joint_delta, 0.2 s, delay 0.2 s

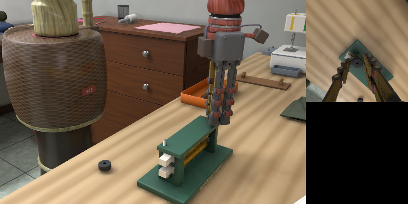R joints 6 44 20 62 0 54 121, 765 -76 115, -1 0 -100, 80 -60 -1, 35. Torso joints 250. Camera 1055 -620 383, -61 70 -38, 75 66 1

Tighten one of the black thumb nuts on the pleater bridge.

R501501500498504501016500
